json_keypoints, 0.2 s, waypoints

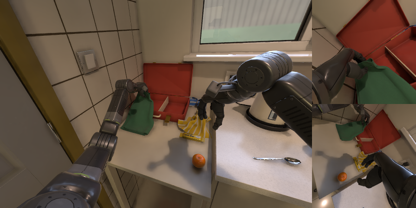R 489 181 1053, 0 0 -100, 49 87 0, 46, tips 15 17 124, 24 77 125, 6 78 125, -10 40 66, -21 39 60. L 618 654 967, 38 14 -91, -85 -33 -41, 2, tips 16 -41 122, 24 -58 125, 6 -57 124, -10 -43 56, -22 -42 51. Base. Head 42 25. Camera 117 66 1337, 62 61 -50, 67 -74 -7
{"right": {"points": [489.7, 180.9, 1173.4, 473.0, 152.3, 1053.5, 505.2, 209.6, 1053.4], "thumb": [14.7, 16.6, 124.4], "index": [23.6, 77.1, 125.5], "middle": [6.3, 77.5, 125.4], "ring": [-9.8, 39.8, 66.5], "little": [-21.0, 39.3, 59.8]}, "left": {"points": [572.2, 636.9, 1076.7, 608.5, 650.6, 962.6, 627.1, 657.7, 971.5], "thumb": [15.8, -41.0, 122.3], "index": [23.5, -58.3, 124.7], "middle": [5.5, -57.3, 124.1], "ring": [-10.0, -42.7, 56.0], "little": [-21.8, -41.9, 50.6]}, "base": [0.0, 0.0, 0.000], "head": [0.739, 0.442]}

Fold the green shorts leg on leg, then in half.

{"right": {"points": [489.7, 181.0, 1173.4, 473.0, 152.5, 1053.5, 505.1, 209.7, 1053.3], "thumb": [14.7, 16.7, 124.4], "index": [23.6, 76.9, 125.5], "middle": [6.3, 77.4, 125.4], "little": [-20.7, 39.3, 59.9]}, "left": {"points": [580.7, 639.9, 1075.7, 620.3, 655.4, 963.0, 637.1, 662.0, 971.6], "thumb": [17.1, -54.2, 117.0], "index": [22.1, -50.4, 121.8], "middle": [5.9, -50.7, 121.3], "ring": [-10.1, -43.0, 55.9], "little": [-21.4, -41.6, 50.9]}}
